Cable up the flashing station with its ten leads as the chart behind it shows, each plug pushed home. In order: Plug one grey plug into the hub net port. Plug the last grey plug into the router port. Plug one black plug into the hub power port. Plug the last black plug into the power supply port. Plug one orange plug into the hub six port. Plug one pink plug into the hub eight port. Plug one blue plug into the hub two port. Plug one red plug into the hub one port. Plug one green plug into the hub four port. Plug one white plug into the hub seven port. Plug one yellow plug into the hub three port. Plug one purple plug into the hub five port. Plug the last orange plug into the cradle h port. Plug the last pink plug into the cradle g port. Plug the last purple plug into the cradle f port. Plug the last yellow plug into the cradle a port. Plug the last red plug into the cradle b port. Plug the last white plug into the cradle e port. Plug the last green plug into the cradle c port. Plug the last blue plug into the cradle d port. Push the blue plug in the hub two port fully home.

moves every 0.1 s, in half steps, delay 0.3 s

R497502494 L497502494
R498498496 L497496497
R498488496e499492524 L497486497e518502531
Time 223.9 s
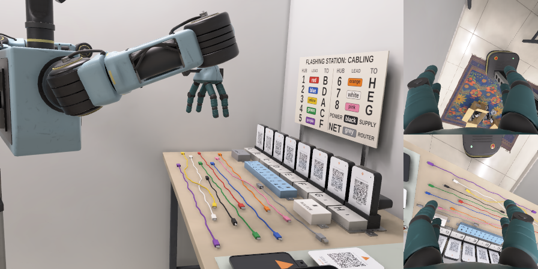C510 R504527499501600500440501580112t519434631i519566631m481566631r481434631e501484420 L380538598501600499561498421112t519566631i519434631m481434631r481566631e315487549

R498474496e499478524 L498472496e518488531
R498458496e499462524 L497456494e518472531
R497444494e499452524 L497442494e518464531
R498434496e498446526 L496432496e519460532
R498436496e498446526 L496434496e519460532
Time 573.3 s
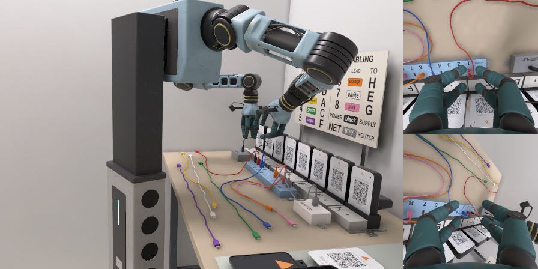C510 R556548550459571557458429557038t519473631i519527631m481527631r481473631e570490445 L550562602502600499492502600015t518515631i519485631m481484631r481516631e479506634

L443504532504550507500
L443504532504550507500
L443504532504550507500
L442504530504550507500
L439508530504550507500
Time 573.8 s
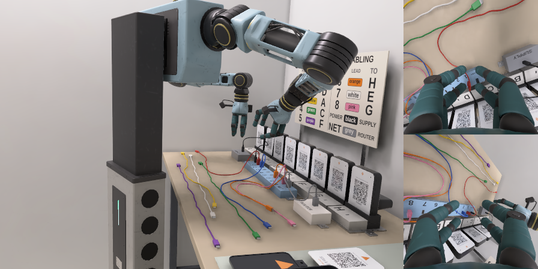C510 R555548550459571557458429557038t519473631i519527631m481527631r481473631e570490445 L539562609497600502526499597015t518515631i519484631m481484631r481516631e471502640

L436512530503550506500
L434516529503550506500
L433520528503550506500
L433520528504550507500
L433520528504550507500
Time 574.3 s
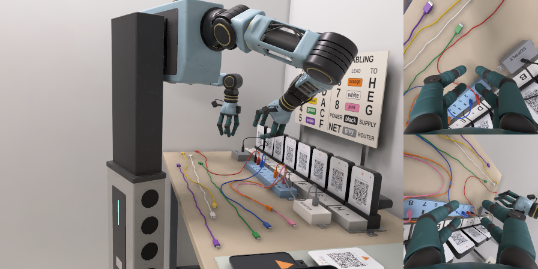C510 R555548550459571557458429557038t519473631i519527631m481527631r481473631e570490445 L528563615495600507558498582015t518515631i519484631m481484631r481516631e461499644

L433522528504550507500
L432526529504550507500
L433532528503550506500
L433546528504550504500
L437560523504546504500
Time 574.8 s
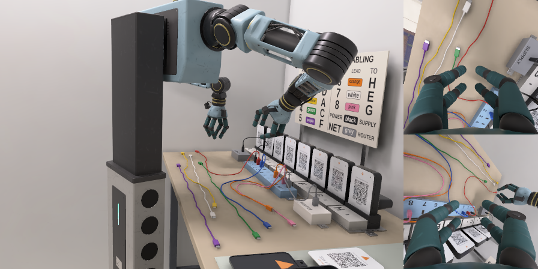C510 R555548550459571557458429557038t519473631i519527631m481527631r481473631e570490445 L515567621494599511582498557015t518515631i519484631m481484631r481516631e450495647

L448566514504536504500
L465562505503526503500
L481552496
L491538492
L497524492
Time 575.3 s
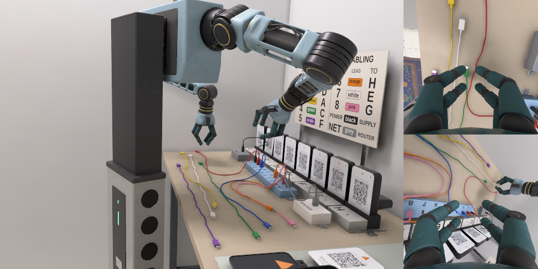C510 R555548550459571557458429557038t519473631i519527631m481527631r481473631e570490445 L502577627495599516596500527015t518516631i519484631m481484631r481516631e440493647

L498512493
L498504496500500500500
hold
L499500499
hold
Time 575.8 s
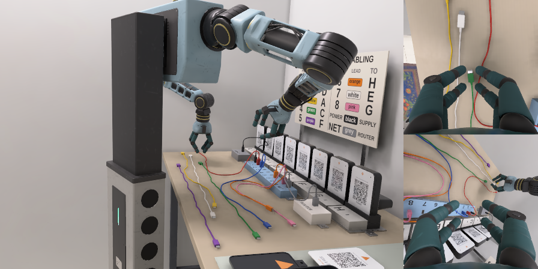C510 R555548550459571557458430557038t519473631i519527631m481527631r481473631e570490445 L500585626496598517598501521015t518516631i519484631m481484631r481516631e440496646

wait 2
L499504501500498500500
L497510503500496500500
L496518504500492500500
L495526506501488499500
L493530507501484499500
L495532509500484497500
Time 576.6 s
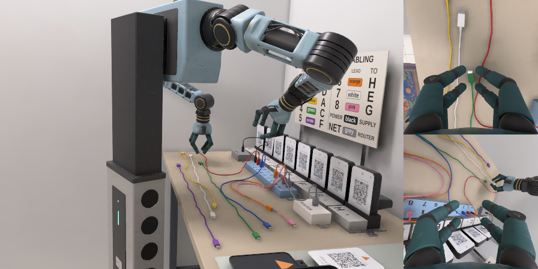C510 R555548550459571557458430557038t519473631i519527631m481527631r481473631e570490445 L500585626495598517598501521015t518516631i519484631m481484631r481516631e441496645

L495530506500488497500
L497528503
L499524501500496500500
L499520499
L497516500
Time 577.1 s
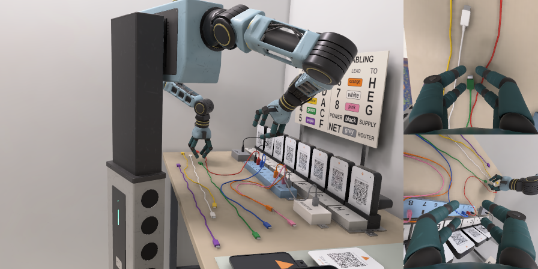C510 R555548550459571557458430557038t519473631i519527631m481527631r481473631e570490445 L499591628494598516595500530015t518516631i519484631m481484631r481516631e441498644

L499512499
L499506499
hold
hold
Lm500508500r500492500
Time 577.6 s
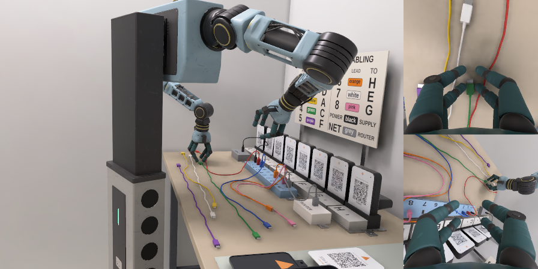C510 R555548550459571557458430557038t519473631i519527631m481527631r481473631e570490445 L499596628494598516595500532015t518516631i519484631m481484631r481516631e443500644

Lm500516494r500484494
hold
Lm500515493r500484493
Lm500515492r500485492
hold
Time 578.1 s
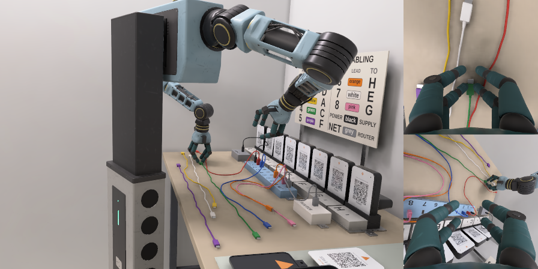C510 R555548550459571557458430557038t519473631i519527631m481527631r481473631e570490445 L499596628494599516595500532015t518516631i519484631m481490630r481510630e443500644

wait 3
Rt500497500i500503500m500503500r500497500 L497496500
L499486499
L500472497
L505456491499498499500
L513438480496498496500
L524422465490496493500
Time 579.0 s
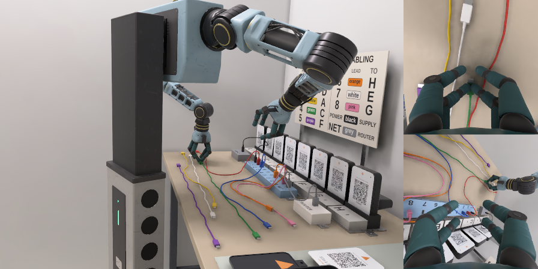C510 R555548550459571557458430557043t519471631i519529631m481529631r481471631e570490445 L499595628494599516595500532015t518516631i519484631m481492629r481508629e442500644

L532410454486494492500
L539404446483492492500
L545412438478492491500
L550426432476490488500e520488508
L557448425468488484500
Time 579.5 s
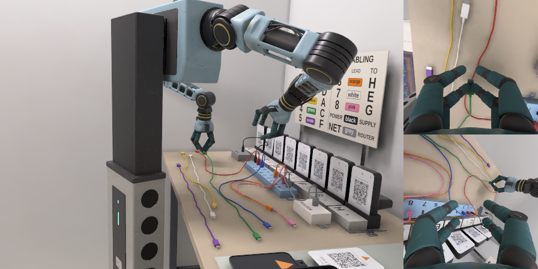C510 R555548550459571557458429557044t519470631i519530631m481530631r481470631e570490445 L503581622498599511594499534015t518516631i519484631m481492629r481508629e441496645

L561466417463486481500
L565480413460484479500
R496500502 L565486410457482476500
R486500509 L565488410457482476500
R472500524 L566488411457482476500
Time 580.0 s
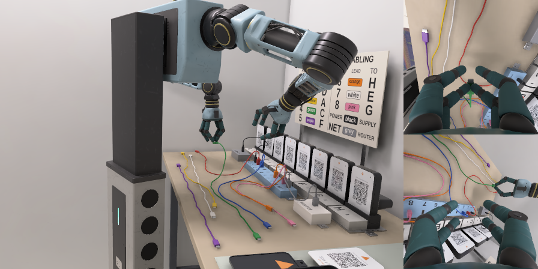C510 R555548550459571557458429557044t519470631i519530631m481530631r481470631e570490445 L514569608507599492591497542015t518516631i519484631m481492629r481508629e444494646

R455502540 L566488411457482476500
R444506554500502500500 L564488414458482477500
R450512557 L553490426464486480500
R462516549 L541492445471488484500
R480516536500500500500 L523496467
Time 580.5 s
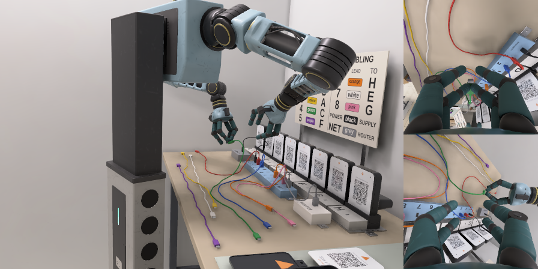C510 R551548555458571557458430557044t519470631i519530631m481530631r481470631e571493447 L528566589524591466584498553015t518516631i519484631m481492629r481508629e448500644

R489514523
hold
hold
hold
hold
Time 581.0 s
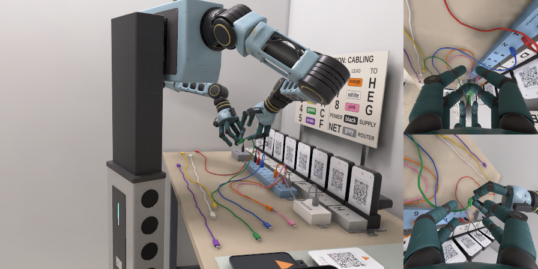C510 R545551563458571557459430558044t519470631i519530631m481530631r481470631e572502456 L535565580533582454581500559015t518516631i519484631m481492629r481508629e451505642

hold
R494506503503502503500t500505500i500495500m500495500r500505500
R489516509504502504500
R482530516510502507500i500495500m500495500
R477538522513504509500t500505500i500495500m500495500r500505500
R474542522515504511500t500505500i500495500m500495500r500505500
R472540521513504509500i500495500m500495500
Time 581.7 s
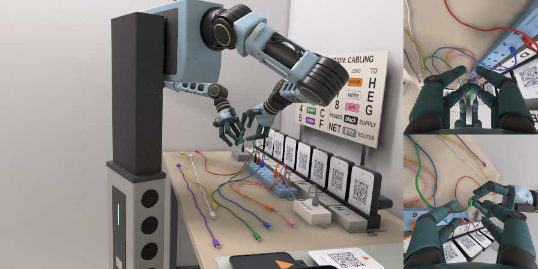C510 R545553564458570558460429557038t519473631i519527631m481527631r481473631e571503456 L535565580534582454581500559015t518516631i519484631m481492629r481508629e451505642

R471530514510502507500t500505500i500495500m500495500r500505500
R470520505t500504500i500495500m500495500r500505500
R476512499t500504500i500495500m500495500
R482506499t500504500i500495500m500495500r500505500
R489504498t500504500i500495500m500495500r500504500
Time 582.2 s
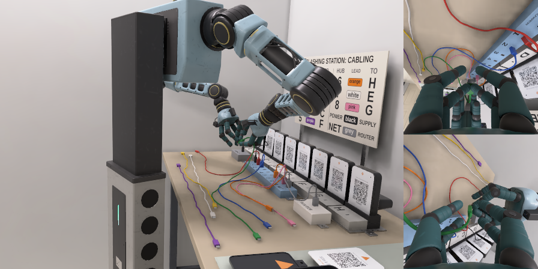C510 R540560568455562564466421551025t519480631i519520631m481520631r481479631e568509458 L535565580534582454581500559015t518516631i519484631m481492629r481507629e451505642

Rt500504500i500495500m500495500r500504500
Rt500504500i500495500m500495500r500504500
Rt500504500i500495500m500495500r500504500
Rt500504500i500495500m500495500r500504500
Rt500505500i500495500m500499500r500499500
